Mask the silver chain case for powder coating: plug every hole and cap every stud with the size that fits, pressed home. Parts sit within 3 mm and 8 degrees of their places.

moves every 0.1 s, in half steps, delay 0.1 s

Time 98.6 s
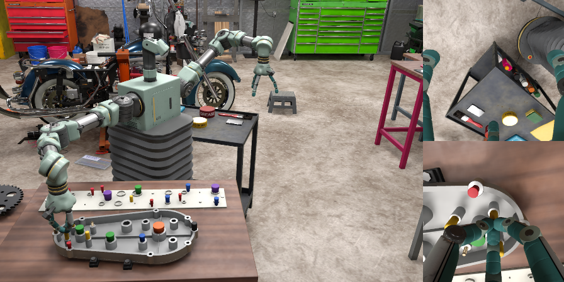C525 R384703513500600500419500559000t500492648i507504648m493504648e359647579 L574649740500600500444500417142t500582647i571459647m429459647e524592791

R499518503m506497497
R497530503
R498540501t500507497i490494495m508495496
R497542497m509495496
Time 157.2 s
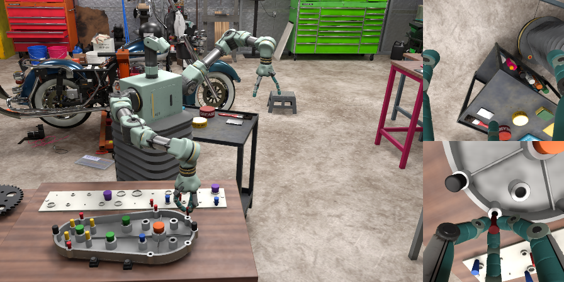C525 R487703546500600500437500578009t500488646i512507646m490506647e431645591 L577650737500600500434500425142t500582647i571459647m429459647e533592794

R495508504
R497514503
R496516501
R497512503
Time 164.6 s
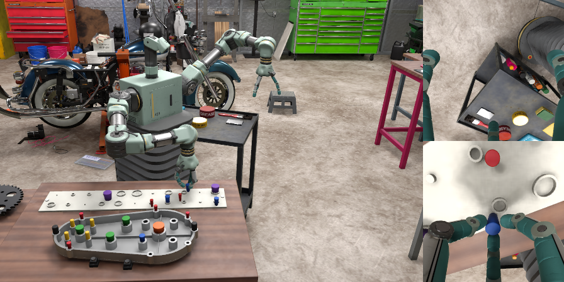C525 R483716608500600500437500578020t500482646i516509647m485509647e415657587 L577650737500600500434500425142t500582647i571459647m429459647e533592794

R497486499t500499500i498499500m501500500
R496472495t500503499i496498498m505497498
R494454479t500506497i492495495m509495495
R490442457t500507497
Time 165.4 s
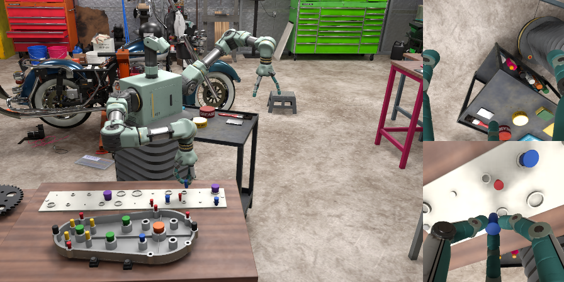C525 R481705597500600500437500578015t500484646i514507646m487508647e412650586 L577650737500600500434500425142t500582647i571459647m429459647e533592794

R481484379
R481490379
R481494379
R481494379
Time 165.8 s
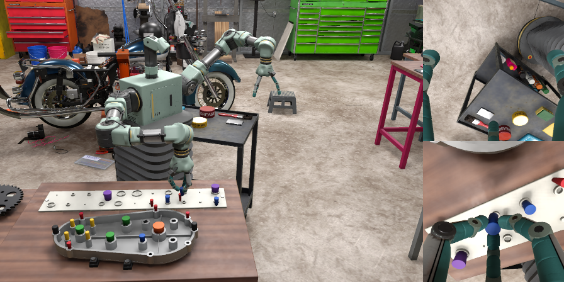C525 R478702576500600501437499578015t500484646i514507646m487508647e408646585 L577650737500600500434500425142t500582647i571459647m429459647e533592794

R481496379
R482496381
R483498389
R484498406
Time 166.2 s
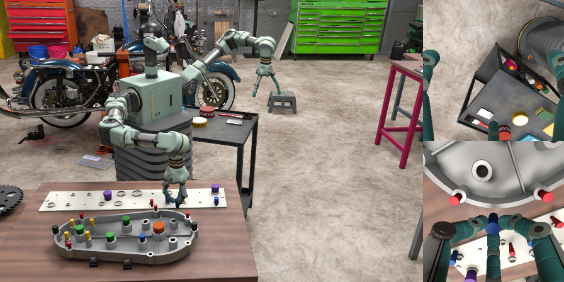C525 R475702555500600501437499578015t500484646i514507646m487508647e411644586 L577650737500600500434500425142t500582647i571459647m429459647e533592794

R488504434
R492508460
hold
hold
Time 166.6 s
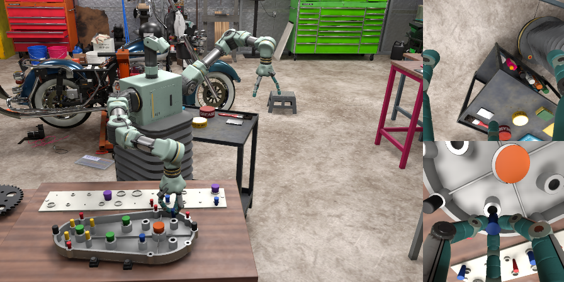C525 R474703541500600501437500578015t500484646i514507646m487508647e419644587 L577650737500600500434500425142t500582647i571459647m429459647e533592794

Ri493497497m507495496
hold
hold
hold
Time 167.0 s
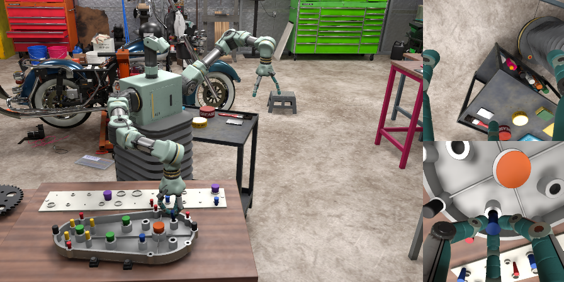C525 R473703541500600500437500578015t500484646i513508646m487507646e419644587 L576650737500600500434500425142t500582647i571459647m429459647e533592794

hold
hold
R498498505
hold
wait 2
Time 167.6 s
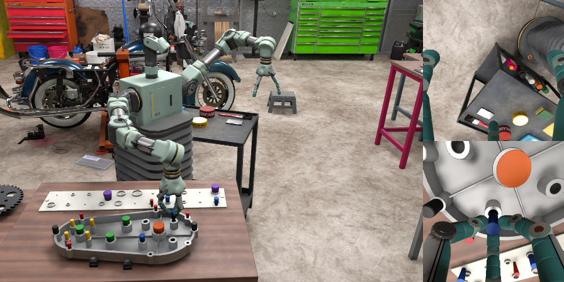C525 R474703541500600500437500578015t500484646i513508646m487507646e419644587 L577650737500600500434500425142t500582647i571459647m429459647e533592794

R499502503
R499508503
R499514503
R499518503
hold
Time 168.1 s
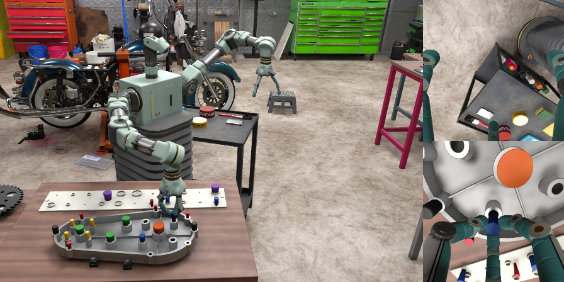C525 R474705541500600500437500578015t500484646i513508646m487507646e419645587 L577650737500600500434500425142t500582647i571459647m429459647e533592794

R497506503
hold
hold
hold
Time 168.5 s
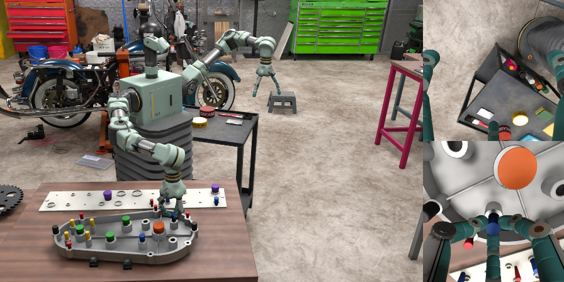C525 R474707541500600500437500578015t500484646i513508646m487507646e419646587 L577650737500600500434500425142t500582647i571459647m429459647e533592794

R497508503t500509496i490494495m510493494
R497518503t500516491i481489488m520488487
R497524503t500525485i471483478m529483477
R497524503i471483477m530482476
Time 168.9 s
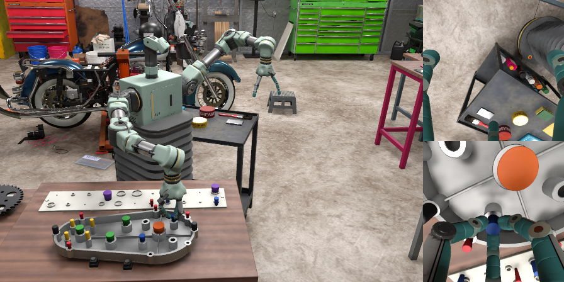C525 R474708541500600500437500578014t500485645i513507646m487507646e419647587 L577650737500600500434500425142t500582647i571459647m429459647e533592794

R497534503
R497546503m529483478
R497546503t500523486m529484477
R497540503
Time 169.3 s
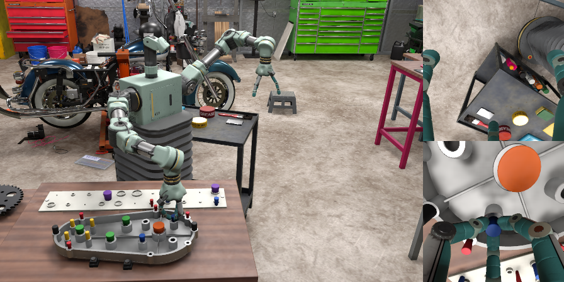C525 R474709541501600499437502578012t500486645i513507644m488507645e419648587 L576650738500600500434500425142t500582647i571459647m429459647e534592793

R496516501
R496492501
R496488501
hold
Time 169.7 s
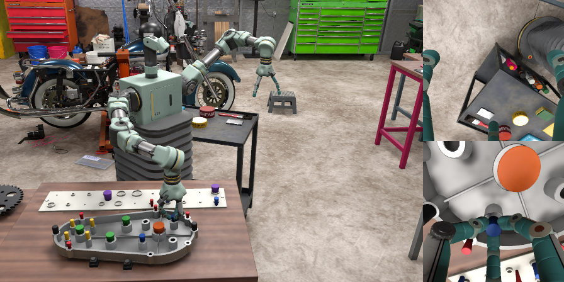C525 R474709541500600500437500578013t500486645i513507645m488507645e420648587 L577650737500600500434500425142t500582647i571459647m429459647e534592793

hold
hold
hold
R497494503t500518490i477487484m523487484
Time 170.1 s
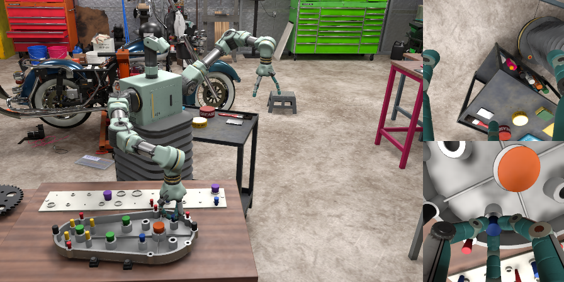C525 R474709541500600500437500578013t500485645i513507645m488507645e419647587 L577650737500600500434500425142t500582647i571459647m429459647e533592794

R497496503t500506497i491495496m509495496
Rt500499500i501500500m499500500
R497492503t500498500i502501500m498501500
R497482503t500497499i502502499m498502499
R499466503t500497499i503502499m497502499
R499446503t500493500i505503500m494504500
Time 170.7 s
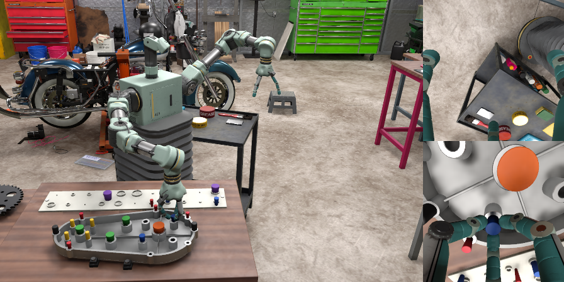C525 R474708541500600500437500578019t500482645i515508646m485508646e419647587 L576650737500600500434500425142t500582647i571459647m429459647e533592794

R497436503t500495501i505503501
R497438503m495503501
R497446503t500498501
R497464503i502501501
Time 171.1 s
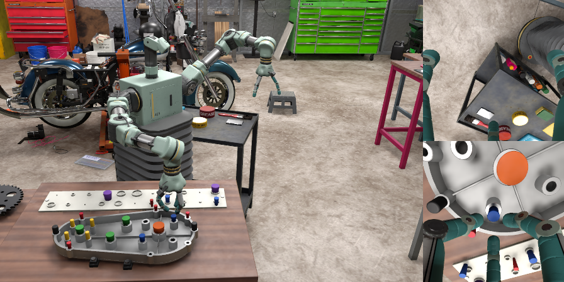C525 R474699541500600500437500578031t500476645i520511646m480512646e419641587 L577650737500600500434500425142t500582647i571459647m429459647e533592794

R497482503t500499501m499500501
hold
hold
hold
B500500501
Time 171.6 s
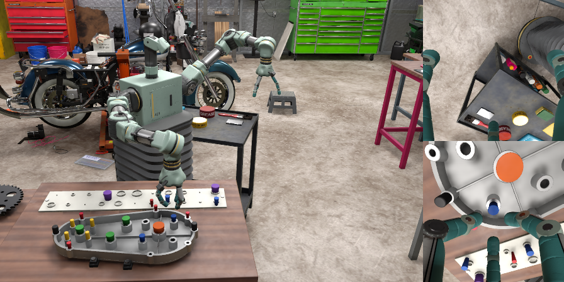C525 R474694541500600500437500578034t500475647i522512647m478513647e420639588 L577650737500600500434500425142t500582647i571459647m429459647e533592794

B503499509
B509496524
B516494541
B522492555
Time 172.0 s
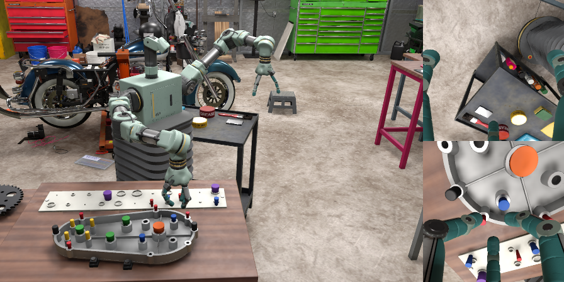C525 R482694542500600500434501575034t500475647i522512647m478512647e424639586 L576649742500600500437500422142t500582647i571459647m429459647e532592795

B526490565
B528489571
B528490571
B526491565
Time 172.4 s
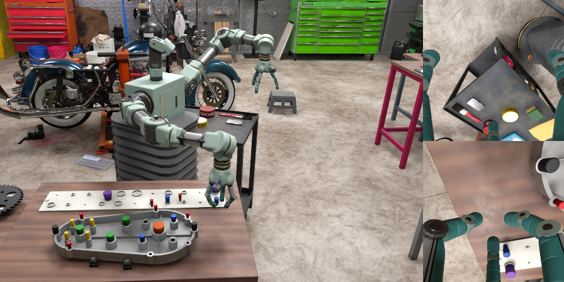C525 R523695544500600500421500561034t500475647i522512647m478512647e455639579 L577650759500600500453500412142t500582647i571459647m429459647e523592803

B522492555
B516494542
B509496526
hold
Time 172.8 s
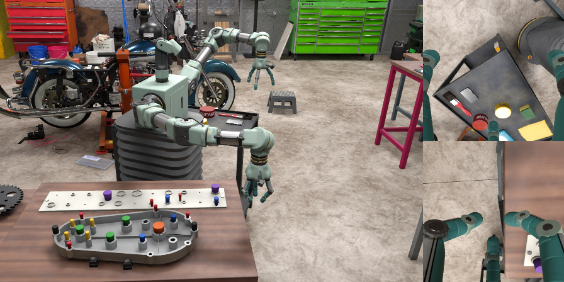C525 R552695553500600500413500549034t500475647i522512647m478512647e482639576 L575650773500600500467500406142t500582647i571459647m429459647e513592810

hold
hold
hold
hold
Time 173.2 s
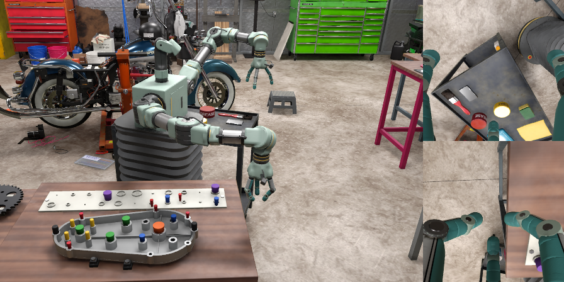C525 R552694554500600500412500548034t500475647i522512647m478512647e485639576 L573649774500600500467500405142t500582647i571459647m429459647e512592811

hold
hold
hold
hold
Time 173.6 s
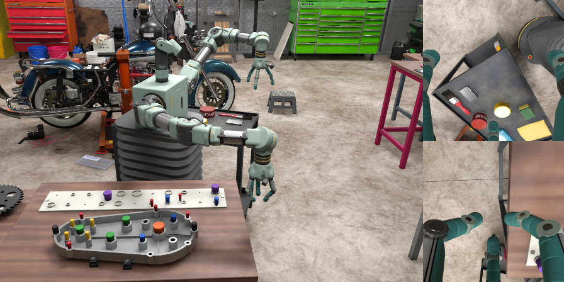C525 R553695554500600500412500548034t500475647i522512647m478512647e486639577 L574650774500600500467500405142t500582647i571459647m429459647e512592810

R476500515t500498500i502501500m498501500
R458504530t500497500i503502500m497502500
R431512549t500497500
R411516560m499501500 L497498499
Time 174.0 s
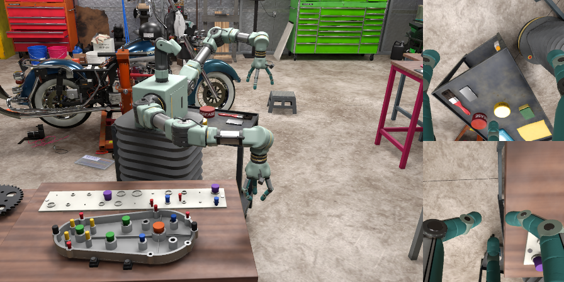C525 R549695557500600500412500548039t500473647i524513647m476514647e481639574 L574650774500600500467500405142t500582647i571459647m429459647e512592810

R398520570
R394520576
R394524577
R396530577
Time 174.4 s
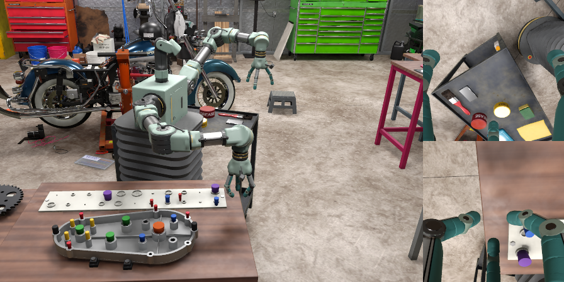C525 R533699568501600499412501548041t500472647i525514647m475514647e464642564 L574650774500600500467500405142t500582647i571459647m429459647e512592810

R406538569
R418542560
R438544544
R457542529
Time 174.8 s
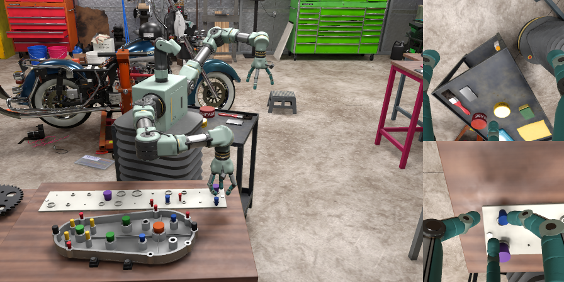C525 R517706580500600499412501548041t500472647i525514647m475514647e450646560 L574650774500600500467500405142t500582647i571459647m429459647e513592810

R478530515
hold
hold
hold
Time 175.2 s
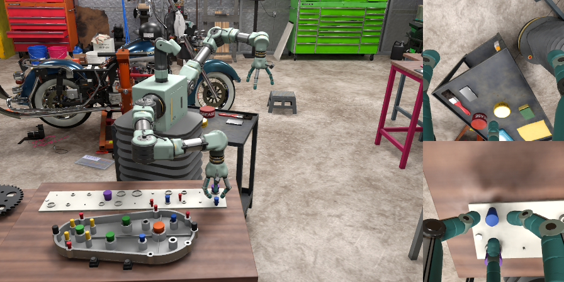C525 R513711583500600500412500548041t500472647i525514647m475514647e446649560 L574650774500600500467500405142t500582647i571459647m429459647e513592810

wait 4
R500496500
hold
hold
hold
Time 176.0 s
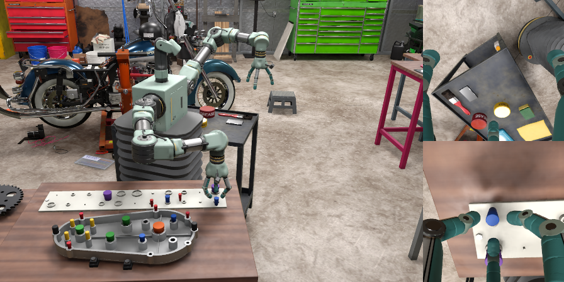C525 R514711583500600500412500548041t500472647i525514647m475514647e447649560 L574650774500600500467500405142t500582647i571459647m429459647e513592810

R498512501t500504500i497498500m503498500
R498524501t500505500i495497500m505497500
R498530501t500505500
R498524501t500505500i495497500m505497500
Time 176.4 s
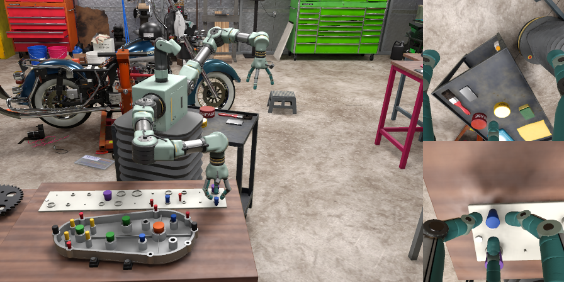C525 R514713583500600500412500548034t500476647i522512647m478512647e447650560 L574650774500600500467500405142t500582647i571459647m429459647e513592810

R498514501t500505500i495497500m505497500
Rt500505500i495497500m505497500
Rt500505500i495497500m505497500
R496496501t500505500i495497500m505497500
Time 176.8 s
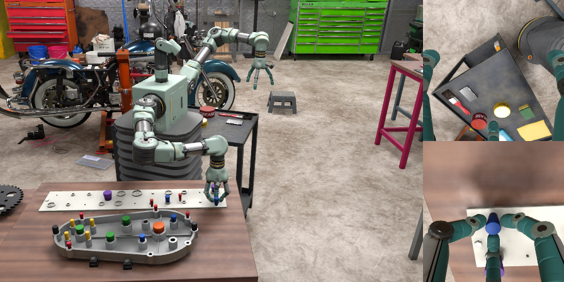C525 R514716583500600500412500548021t500481647i516509647m484509647e447652560 L574650774500600500467500405142t500582647i571459647m429459647e513592810

R496486500t500505500i495497500m505497500
R494472496t500502499i497499498m503498498
R489454481t500504497i493496496m507496496
R477442461t500507496i491494494m510495494
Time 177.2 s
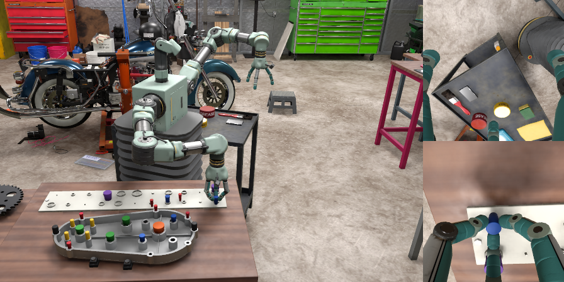C525 R513713582500600500412500548017t500484647i514508647m486508647e446651560 L574650774500600500467500405142t500582647i571459647m429459647e513592810

R461440435i491495495m509495495
R449448414
R442462400
R438474395
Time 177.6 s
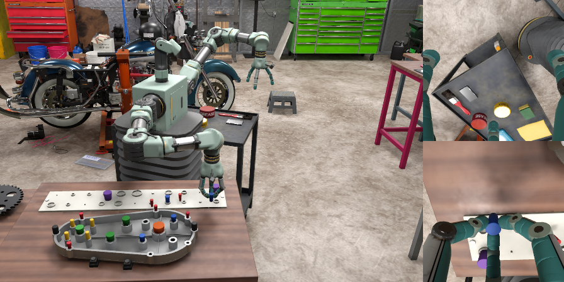C525 R507704571500600500412500548015t500484646i514508646m487507646e439647559 L574650774500600500467500405142t500582647i571459647m429459647e513592810

R437484393i492495496
R439490392
R439494392
R438496395
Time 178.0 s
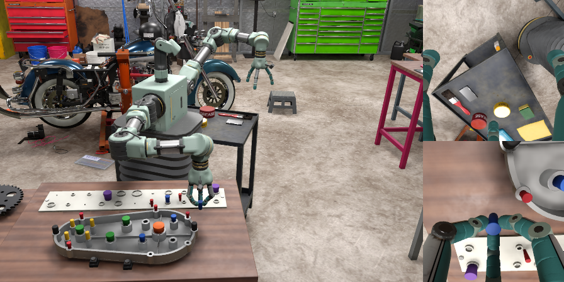C525 R497702552500600500412500548015t500484646i514508646m487507646e427646559 L574650774500600500467500405142t500582647i571459647m429459647e513592810

R438498395
R437498393
R437498393
R440496394
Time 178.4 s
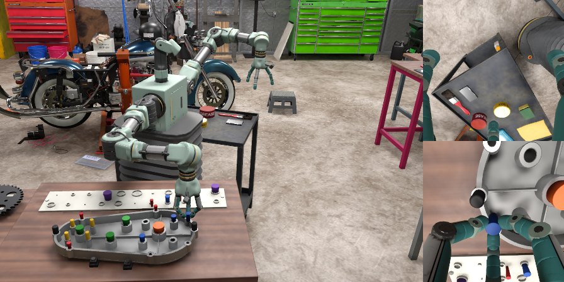C525 R486702533500600501412500548015t500484646i514508646m487507646e421646559 L574650774500600500467500405142t500582647i571459647m429459647e513592810

R445496403
R452498415
R464502443
R477506468
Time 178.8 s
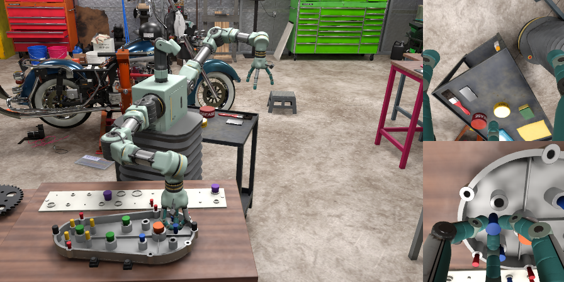C525 R477702517500600501412500548015t500484646i514508646m487507646e420646559 L574650774500600500467500405142t500582647i571459647m429459647e513592810

R489506487
hold
hold
hold
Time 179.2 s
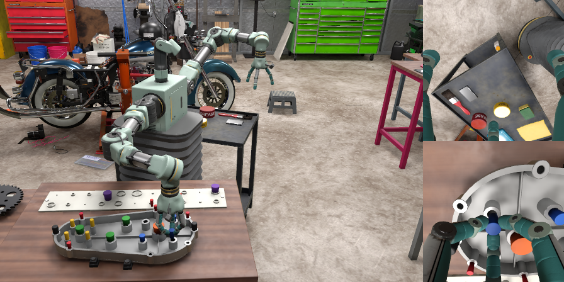C525 R475703513500600500412500548015t500484646i514508646m487507646e421647559 L574650774500600500467500405142t500582647i571459647m429459647e513592810

hold
hold
R500496504
hold
R500496504
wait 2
R500500504
R500502506
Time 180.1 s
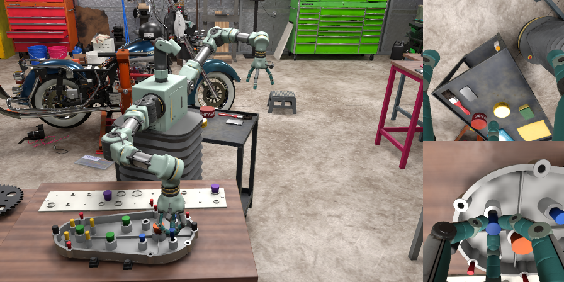C525 R475703514500600500412500548015t500484646i514508646m487507646e421647559 L574650774500600500467500405142t500582647i571459647m429459647e513592810

R500504506
R500506504
R499510503
R499514503
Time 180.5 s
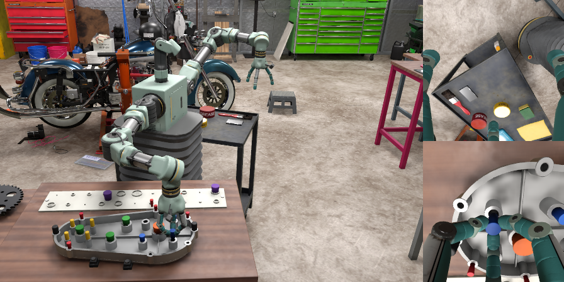C525 R475705514500600500412500548015t500484646i514508646m487507646e421647559 L574650774500600500467500405142t500582647i571459647m429459647e513592810

R499512503
hold
hold
hold
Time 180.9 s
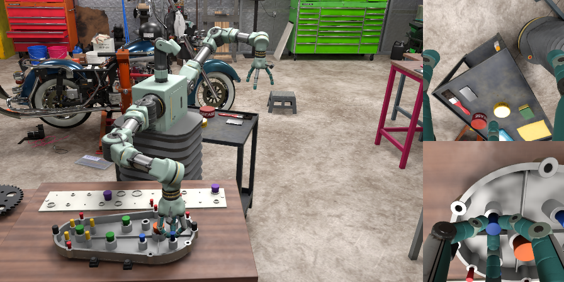C525 R475707514500600500412500548015t500484646i514507646m487507646e421647559 L574650774500600500467500405142t500582647i571459647m429459647e513592810

R499506503t500509496i489493494m510494494
R499516503t500517491i480488487m520488487
R499522503t500525485i470483477m529483477
R499522503i470482476m529483477
R497534503t500524485
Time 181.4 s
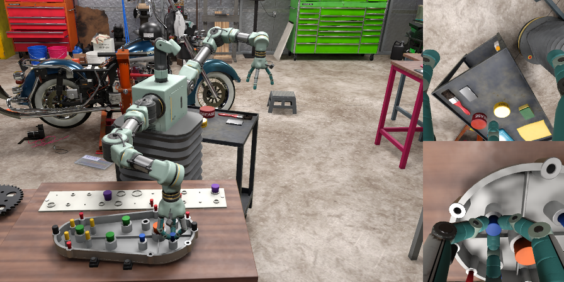C525 R475709514500600500412500548013t500485646i513507646m488507645e421648559 L574650774500600500467500405142t500582647i571459647m429459647e513592810

R499546503i470483477m529483478
R496546501
R496538501
R496514501
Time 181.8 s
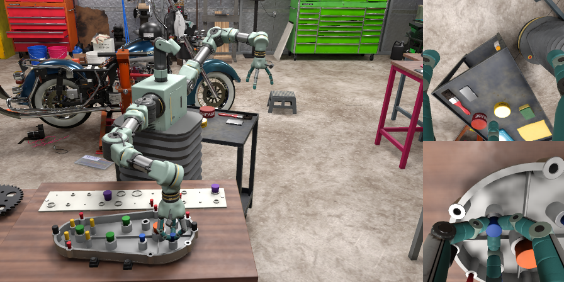C525 R475710514502600498413502549012t500486644i513507644m490507644e421648559 L573650775500600500467500406142t500582647i571459647m429459647e513592810

R496492501
R498488501
R497488503
Rt500523487m529482477
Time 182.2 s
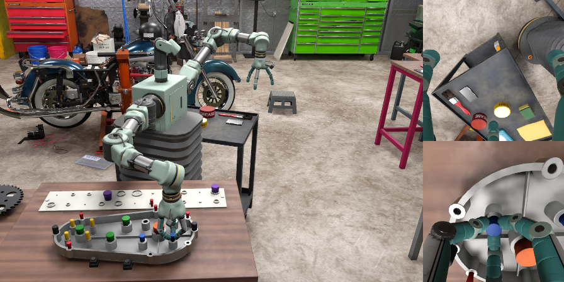C525 R475709514500600500413500548013t500486645i513507645m489508645e421648559 L574650773500600500467500406142t500582647i571459647m429459647e513592809

hold
hold
R499494503t500519490i476486484m523486484
R499496503t500507497i491495496m508495496
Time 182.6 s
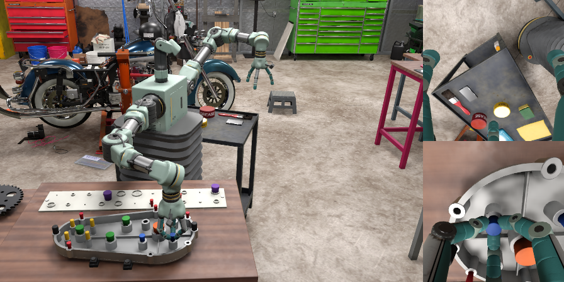C525 R475709514500600500412500548013t500485645i513507646m489507645e421648559 L574650774500600500467500405142t500582647i571459647m429459647e513592810

Rt500499500i500501500m499500500
R500492504t500498500i502501500m498501500
R498476505t500497499i502502499m498502499
R499458513t500497499i503502499m497502499
R497456544500496500500t500493500i505504500m493504500
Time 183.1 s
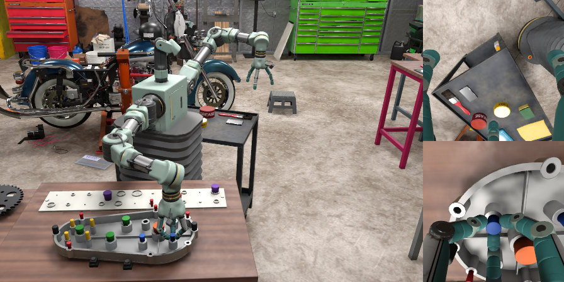C525 R475708514500600500412500548019t500482646i516509646m486508646e421648559 L574650774500600500467500405142t500582647i571459647m429459647e513592810

R498468582500494500500t500494501i505503501m493503501
R496482610500492500500
R497492625500490500500m497501501
R497496629500490500500
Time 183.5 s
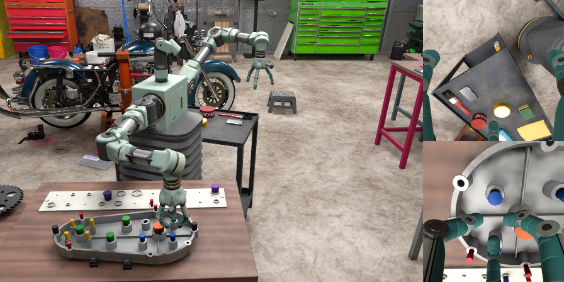C525 R475702525500600500411500546032t500476646i521512646m480512646e414647561 L574650774500600500467500405142t500582647i571459647m429459647e513592810

R499498630502490499500
R498498629502490499500
R498498629502490499500
R498498629503490501500
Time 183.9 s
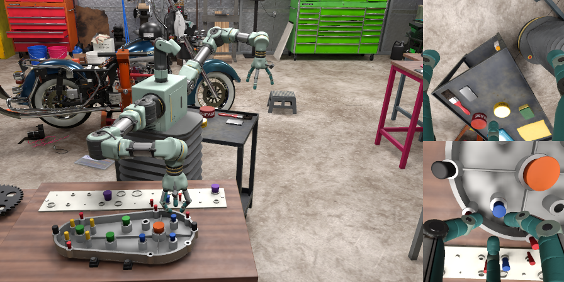C525 R475702547501600499408501540033t500475646i521512646m479512646e406647562 L574650774500600500467500405142t500582647i571459647m429459647e513592810

R498498629503490501500
R498504629502490499500
R498510627500490500500
R496520617500490500500
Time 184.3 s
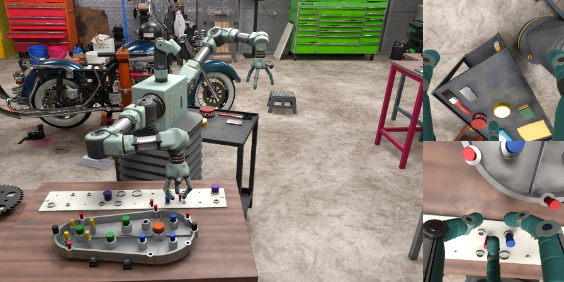C525 R476702569500600500406500535033t500475646i521512646m479512646e405647563 L574650774500600500467500405142t500582647i571459647m429459647e513592810

R496528599502490499500
R498536571
R497538544
R497526520
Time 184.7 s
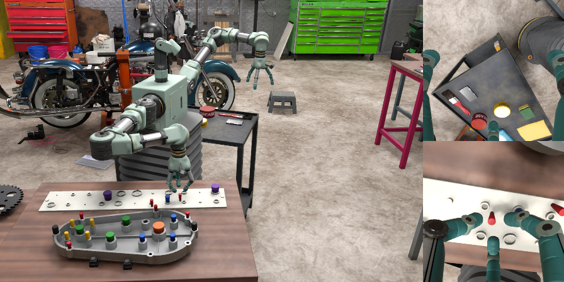C525 R476707587501600499404501529033t500475646i521512646m479512646e409648562 L574650774500600500467500405142t500582647i571459647m429459647e513592810

R496512508
R499502503500500500500
R498498501
hold
